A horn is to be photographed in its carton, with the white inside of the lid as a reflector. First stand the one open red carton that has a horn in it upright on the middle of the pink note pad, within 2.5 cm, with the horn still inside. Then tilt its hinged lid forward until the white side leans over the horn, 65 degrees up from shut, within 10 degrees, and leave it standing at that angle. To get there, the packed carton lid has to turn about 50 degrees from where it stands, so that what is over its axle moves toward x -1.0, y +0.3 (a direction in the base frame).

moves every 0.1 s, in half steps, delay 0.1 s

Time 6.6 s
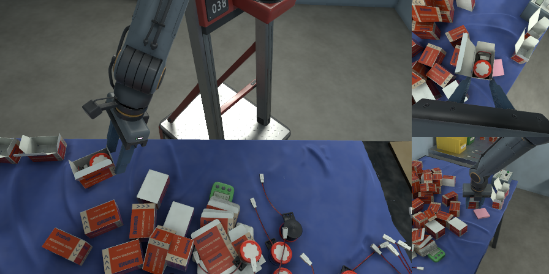C557 R449663333467592480449500586055e514525412

R458566535
R475562522
R486544510
R493524506
R497514503
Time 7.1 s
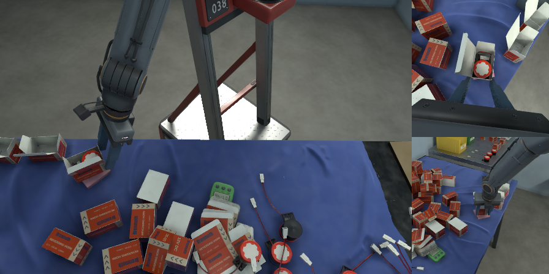C557 R439678341467592481449500586055e504532410

R498506501
hold
hold
hold
R500502500
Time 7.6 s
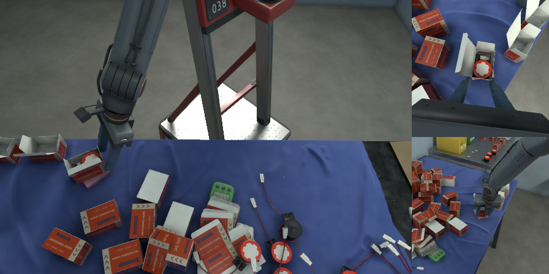C557 R439680342467592481449500586055e503533409

R500506500
R500508500
R500508500
R500506500
R500506500
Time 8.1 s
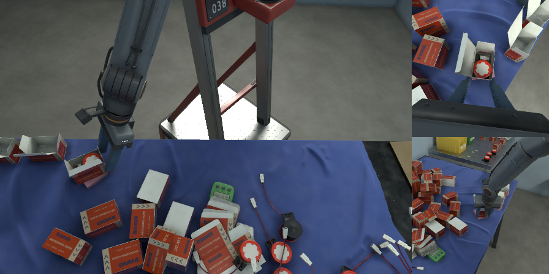C557 R438682342467592481449500586055e503534409

R500500500
hold
hold
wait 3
R501500502500500500523
hold
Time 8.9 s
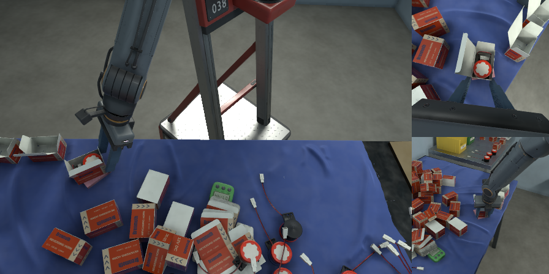C557 R438682341467592481449500586055e503534409

hold
hold
hold
hold
R502494499
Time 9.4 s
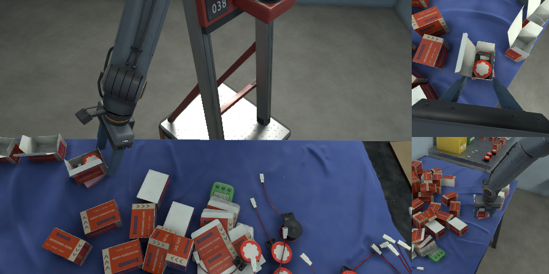C557 R439682342467592481449500586078e503534409

R510472506
R519450509
R525436507
R524436497501500498500
R515442481503500495500
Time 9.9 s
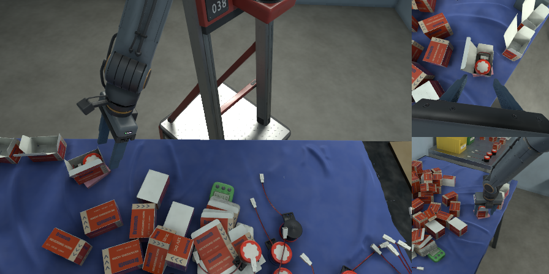C557 R442673343467592480449500586078e507527413

R500454463503500495500
R473476458503500495500
R452496462
R455504473501500498500
R470502483501500498500
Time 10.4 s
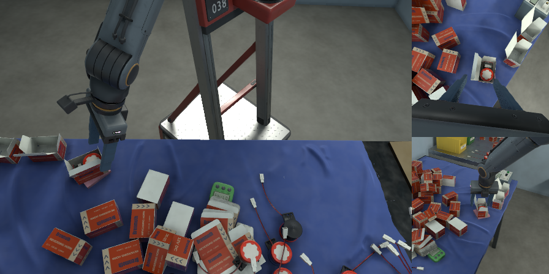C557 R438664335470594482449500586078e507528412

R480500489
R488500493
R495500497
hold
hold
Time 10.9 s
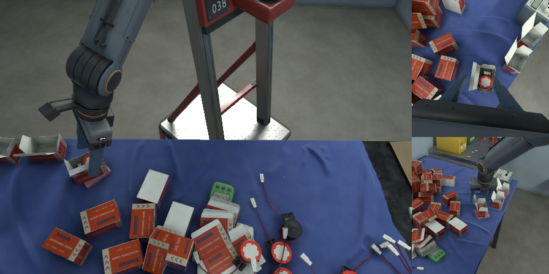C557 R433664332471594483449500586078e504532410

hold
R494500510
R488500522
R481500528
R482500530
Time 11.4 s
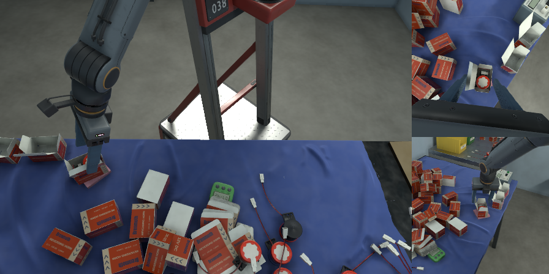C557 R431664336471594483449500586078e503531412

R483498530
R484498525
R485500521500502500500
R488500518
R494500510
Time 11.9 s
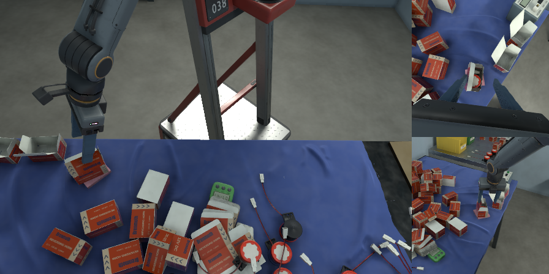C557 R427664342471594483449500586078e501530415

R497500505
hold
hold
hold
R504478499
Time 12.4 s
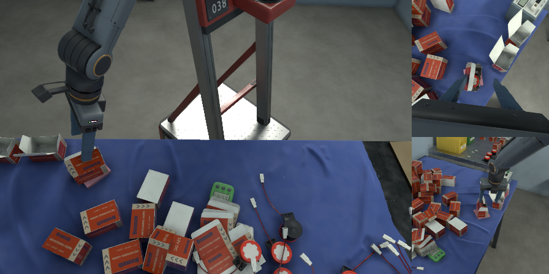C557 R427664343471594483449500586078e501529416

R508454498500500500540
R514432504500500500540
R518424512500500500540
R521424521500500500540
R518432528500500500540
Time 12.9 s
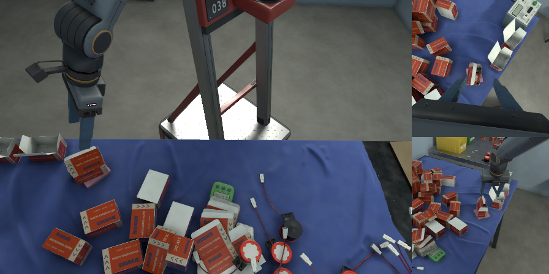C557 R430647345471594483449500586095e508520422

R514446527500500500533
R512464520
R507484509501500498500
hold
hold
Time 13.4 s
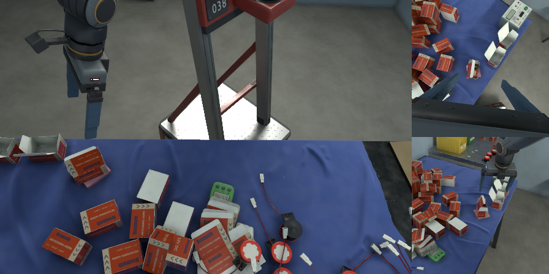C557 R433639349471594483449500586128e512514428

hold
hold
hold
hold
hold
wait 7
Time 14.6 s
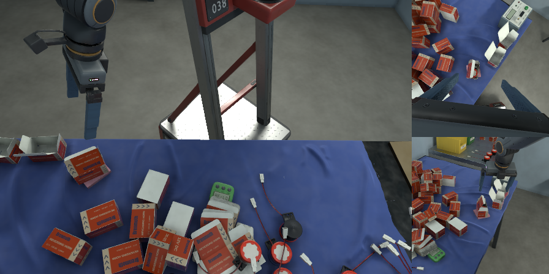C557 R433639349471594483449500586128e512515428

hold
hold
hold
hold
hold
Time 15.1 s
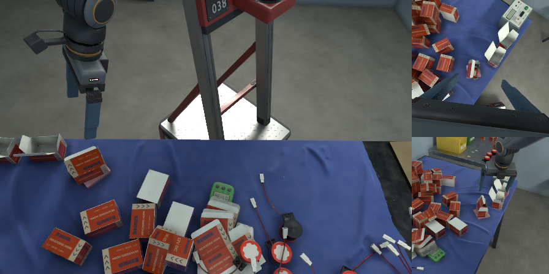C557 R433639349471594483449500586128e512515428

done
